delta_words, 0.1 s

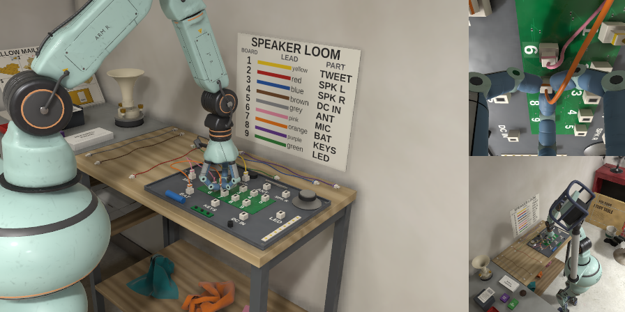R -22 577 1121, 4 100 -4, 95 -3 32, 7, tips 0 -14 132, 13 5 133, -5 4 129. Base. Camera 603, 1 39 92, 100 -2 0

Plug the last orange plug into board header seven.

R up 5 near 1 tipaway 1 tipleft 2 close 7t500508494i491495494m501497499
